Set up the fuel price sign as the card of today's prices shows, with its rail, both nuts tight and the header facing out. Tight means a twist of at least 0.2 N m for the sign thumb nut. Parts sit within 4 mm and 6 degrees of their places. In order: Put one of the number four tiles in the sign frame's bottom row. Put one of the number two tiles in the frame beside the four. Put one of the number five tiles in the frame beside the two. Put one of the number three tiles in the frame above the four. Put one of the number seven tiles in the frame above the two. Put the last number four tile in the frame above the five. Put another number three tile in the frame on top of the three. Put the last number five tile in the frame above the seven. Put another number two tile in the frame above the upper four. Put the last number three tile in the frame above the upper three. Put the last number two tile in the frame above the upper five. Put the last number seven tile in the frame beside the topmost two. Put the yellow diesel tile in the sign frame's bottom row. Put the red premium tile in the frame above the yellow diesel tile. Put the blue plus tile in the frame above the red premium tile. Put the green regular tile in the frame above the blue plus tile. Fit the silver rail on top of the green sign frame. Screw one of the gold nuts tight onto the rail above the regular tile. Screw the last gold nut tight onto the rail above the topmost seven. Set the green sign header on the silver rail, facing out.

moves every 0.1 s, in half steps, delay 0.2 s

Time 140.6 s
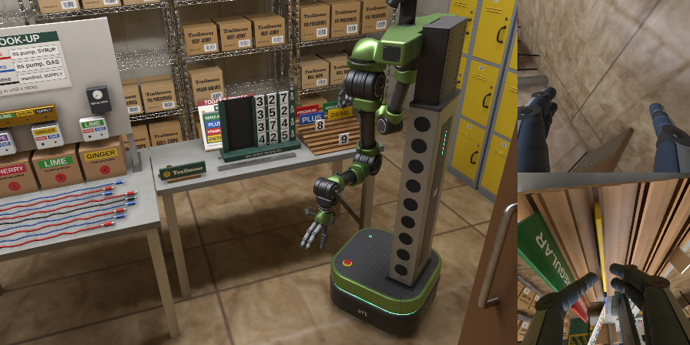C529 R603720820460590482531495405018t500482645i512517646m488517646e653721749 L538767574462581455552559562126t500575645i512426647m488426647e604722654

R501550498t500504500i500497500m500496500
R501542498t500505500i500496500m500495500
R501530498i500496500
R501514498t500505500i500496500m500495500
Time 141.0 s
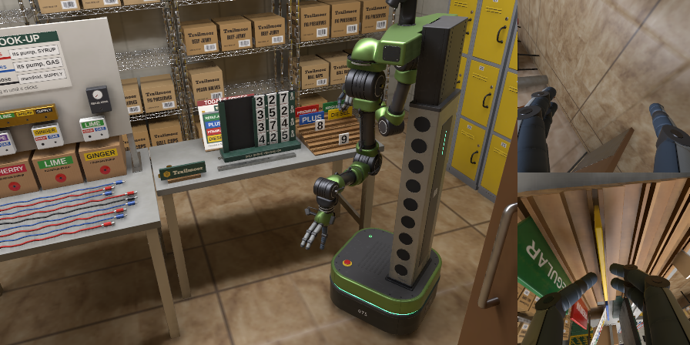C529 R604725820460590482531495405017t500483645i512516646m488516646e654722745 L538767574462581455552559562126t500575645i512426647m488426647e604722654

Rt500505500i500496500m500495500
Rt500505500i500496500m500495500
Rt500503500i500496500m500495500
Rt500499500i500495500m500500499
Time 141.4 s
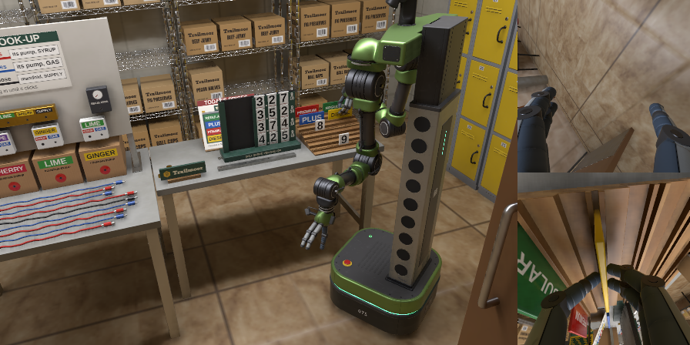C529 R603729820460590483531495405005t500489645i512512646m488511647e655722743 L538767574462581455552559562126t500575645i512426647m488426647e604722654

Rt500504498i500499499m500497498
R501490498t500507497i500497499m500495498
R501472498t500511495i500496497m500493497
R501440498i500494497
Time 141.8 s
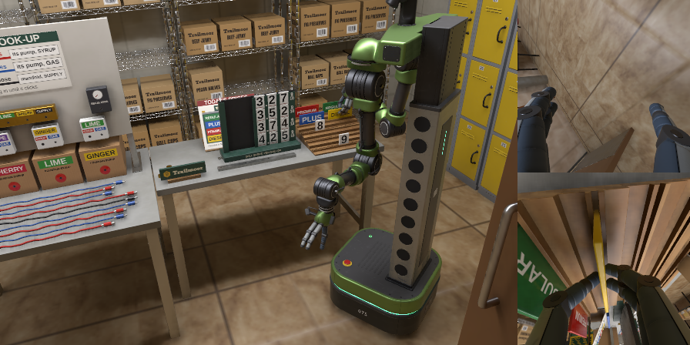C529 R604729820460590483531495405003t500489646i512509647m488509647e655722743 L538767574462581455552559562126t500575645i512426647m488426647e604722654

R500404497t500509496
R491372492504498498500t500508497
R476354485508498497500
R454350474511498496500
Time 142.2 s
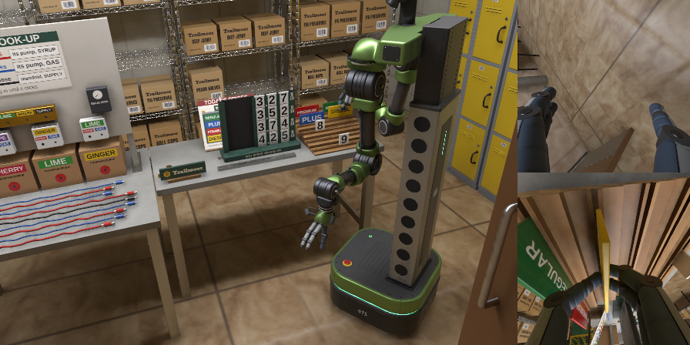C529 R604722820460590483530495405001t500491645i512510646m488509646e654722747 L538767574462581455552559562126t500575645i512426647m488426647e604722654

R428358464515498497500
R400376456518496497500
R380396452520494499500
R366414448519494503500
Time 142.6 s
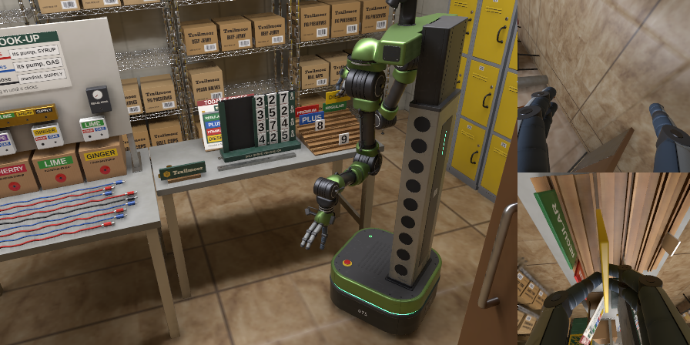C529 R597699817462592488531500405001t500491645i512510646m488509646e646717760 L538767574462581455552559562126t500575645i512426647m488426647e604722654

R360426445516494506500
R357432443512496508500
R355436441509496508500
R355438439505498507500
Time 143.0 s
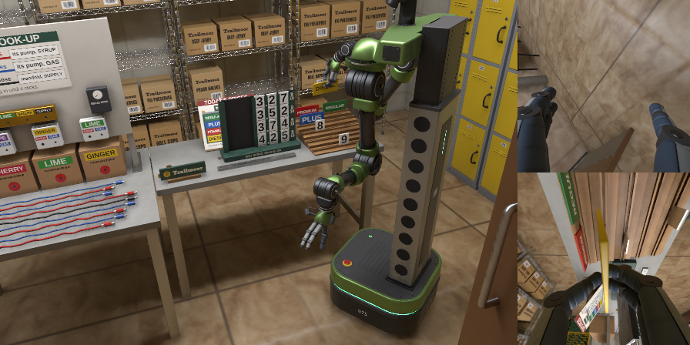C529 R577684809462592496534510407001t500491645i512510646m488509646e630710764 L538767574462581455552559562126t500575645i512426647m488426647e604722654

R356438437501498508500
R359438434498500509500
R361440431493500508500
R363440427492500506500
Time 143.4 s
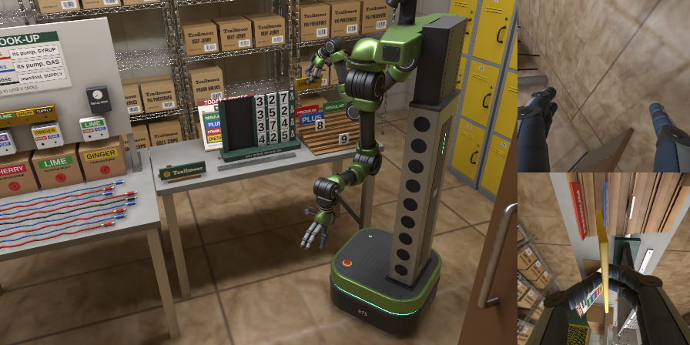C529 R550673798458591499535515408001t500491645i512510646m488509646e609701760 L538767574462581455552559562126t500575645i512426647m488426647e604722654

R364442422490502505500
R366444417489502504500
R367450412487502502500
R370456406487502502500
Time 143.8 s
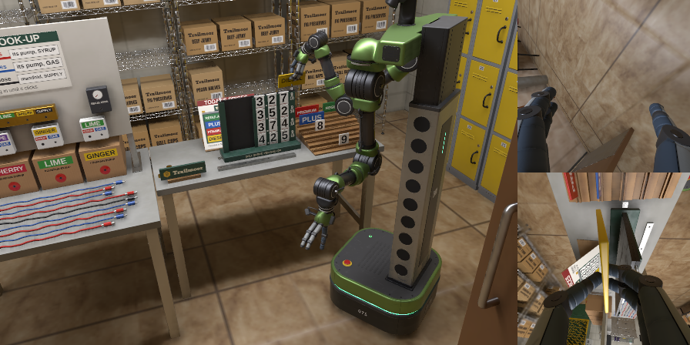C529 R531665788456590495535512407001t500491645i512510646m488509646e598693756 L538767574462581455552559562126t500575645i512426647m488426647e604722654

R372464400486504501500
R373476396487504500500
R376488393489504498500
R374502395490502497500
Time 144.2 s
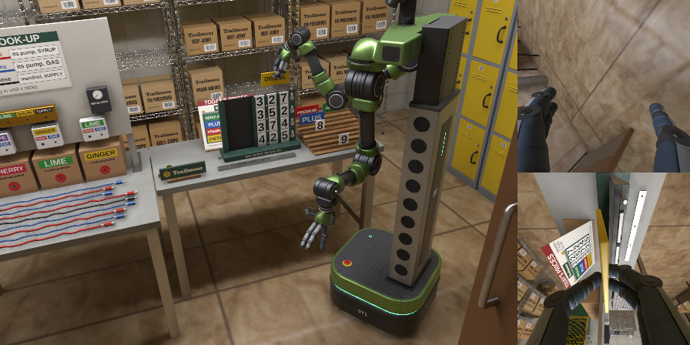C529 R509657773455589490533506406001t500491645i512510646m488509646e585681748 L538768574462581455552559562126t500575645i512426647m488426647e604722654

R372514400493502496500
R370526418495502496500
R371534442497502497500
R387536472498502499500
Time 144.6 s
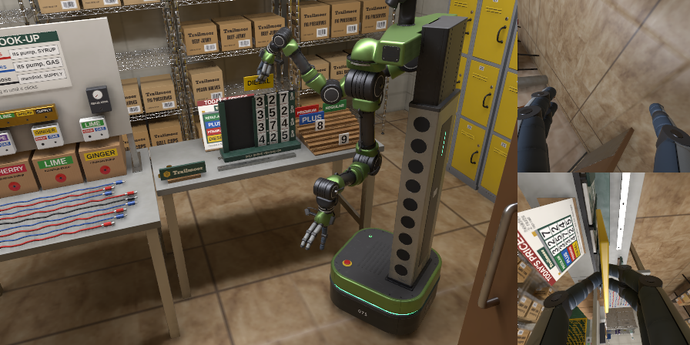C529 R488657755458589485532499405001t500491645i512510646m488509646e576669738 L538768574462581455552559562126t500575645i512426647m488426647e604722654

R412530498
R444520513500500500500
R473510513
hold
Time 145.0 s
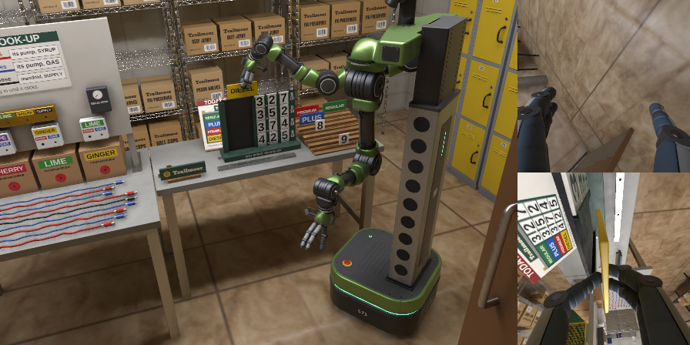C529 R469662747460590484531497405001t500491645i512510646m488509646e571656733 L537768573462581455552559562126t500575645i512426647m488426647e604722654

R500500506
hold
hold
R501500511500498503500
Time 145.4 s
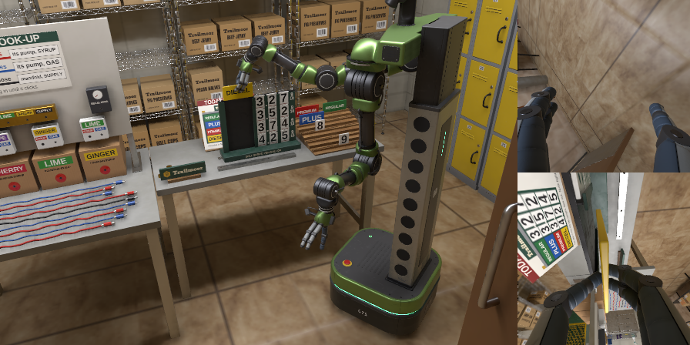C529 R465664749460590484531497405001t500491645i512510646m488509646e570652734 L538768574462581455552559562126t500575645i512426647m488426647e604722654

R500504521500496500500
R498508530500496500500
R498512530
R497512521
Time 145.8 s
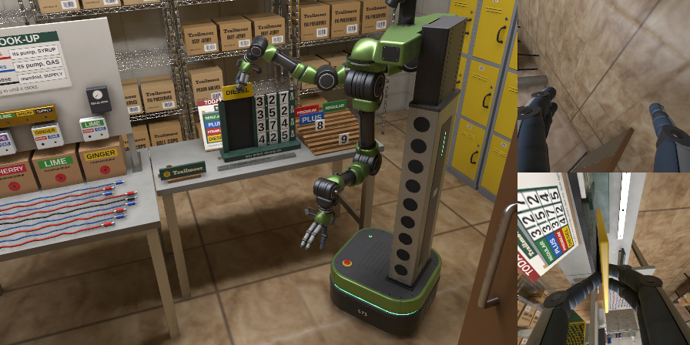C529 R464665751460590484532497405001t500491645i512510646m488509646e570652735 L538768574462581455552559562126t500575645i512426647m488426647e604722654

R499514510
R502518504
R503528500
R506534500
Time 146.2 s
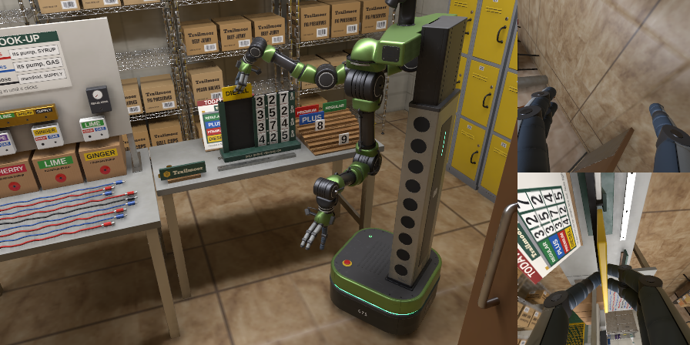C529 R463667754460590483533497406001t500491645i512510646m488509646e570651737 L538768574462581455552559562126t500575645i512426647m488426647e604722654

R504534498
R504524498
hold
hold
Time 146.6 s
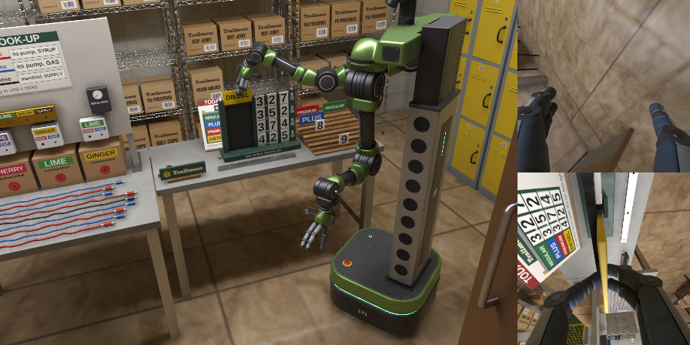C529 R463673754460590483533497406001t500491645i512510646m488509646e571655737 L538768574462581455552559562126t500575645i512426647m488426647e604722654

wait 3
R504498501
R506498502i500493497m500494498
hold
hold
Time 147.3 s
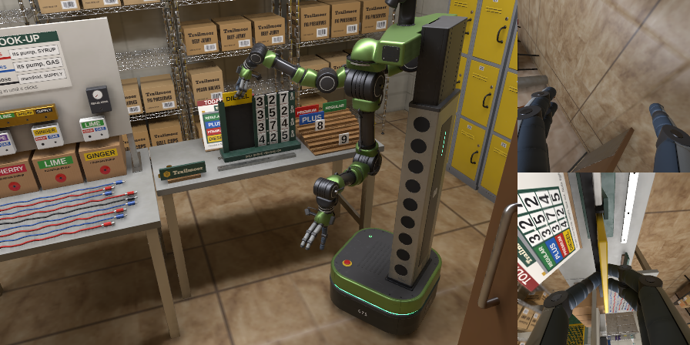C529 R463673754460590483533497406001t500491645i512510646m488509646e571656736 L538768574462581455552559562126t500575645i512426647m488426647e604722654

hold
R504496501t500506498i500494498m500495499
R504492501t500502499i500498499m500498499
Rt500499500i500501500m500501500
R504492501t500498500i500502500m500502500
R504492501t500497500i500503500m500504500
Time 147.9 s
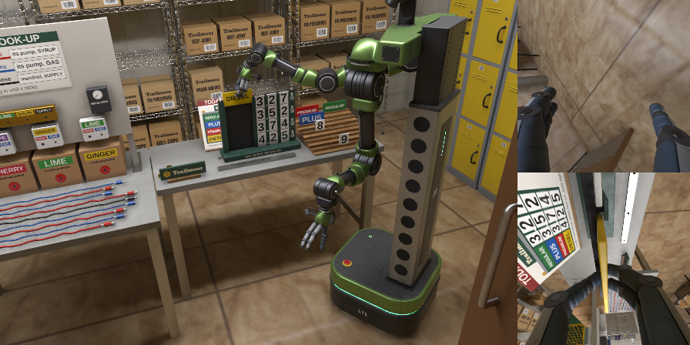C529 R464673754460590483533497406002t500490645i512510646m488510647e571656737 L538768574462581455552559562126t500575645i512426647m488426647e604722654

R503490500t500496500i500504500m500504500
R503476500t500494500i500506500m500506500
R507462504t500495500i500504500m500504500
R525454529498500499500
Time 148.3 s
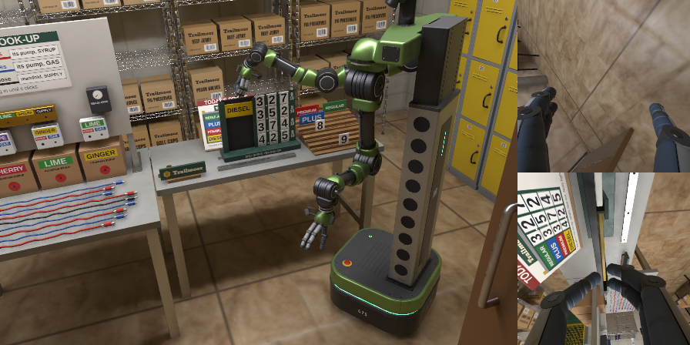C529 R464672754460590483533497406010t500486646i512514646m488513647e571655737 L538768574462581455552559562126t500575645i512426647m488426647e604722654

R547460562497500497500
R572486594495500496500
R591512609494500495500
R605534614494498495500
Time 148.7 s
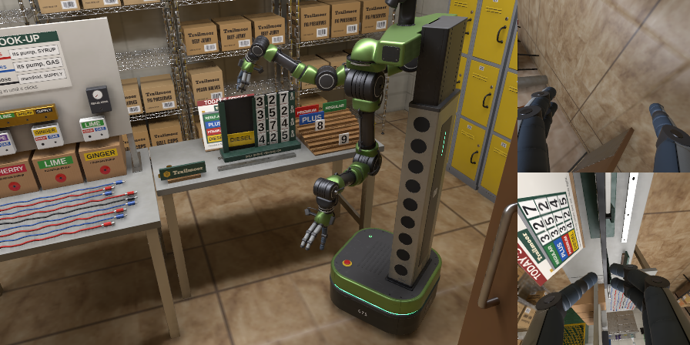C529 R467666759461590483533496406017t500482646i512517646m488517647e571654739 L538768573462581455552559562126t500575645i512426647m488426647e604722654

R612546609493498496500
R618554602494496498500
R621560596
R625564591497496497500
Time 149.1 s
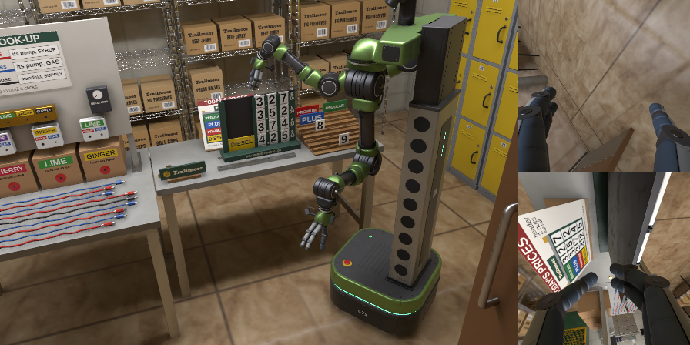C529 R483671777463591479533492406017t500482646i512517646m488517647e577665750 L538768574462581455552559562126t500575645i512426647m488426647e604722654

R626566587
R627568583
R627570580500500500500
R627570580
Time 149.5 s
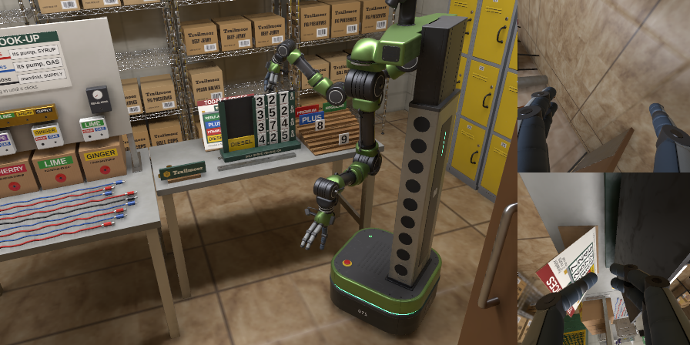C529 R505683794464590477535490407017t500482646i512517646m488517647e592684760 L538768574462581455552559562126t500575645i512426647m488426647e604722654

R628568581502502501500
R629566580502502501500
R631564578503502503500
R632564577503504503500
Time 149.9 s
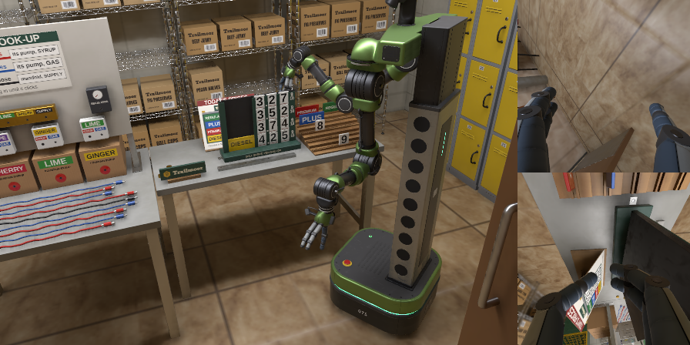C529 R522693806463590478534491406017t500482646i512517646m488517647e603694764 L538768574462581455552559562126t500575645i512426647m488426647e604722654

R630566572505504504500
R624568564505504504500
R609570554505504504500
R581564538
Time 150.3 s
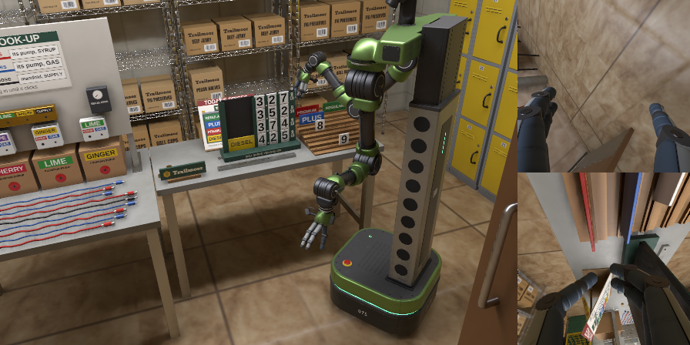C529 R543704819461590480533493406017t500482646i512517646m488517647e618704766 L538767574462581455552559562126t500575645i512426647m488426647e604722654

R551556523
R526536509
hold
hold
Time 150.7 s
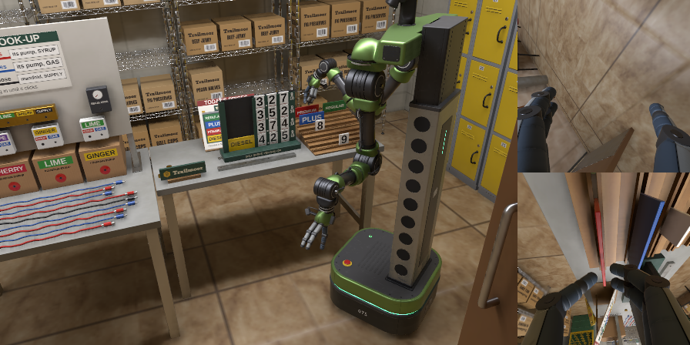C529 R556715826459590482531495405017t500482646i512517646m488517647e630711763 L538767574462581455552559562126t500575645i512426647m488426647e604722654

R503500500
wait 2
R501514498
R500528497501502498500
R500546497
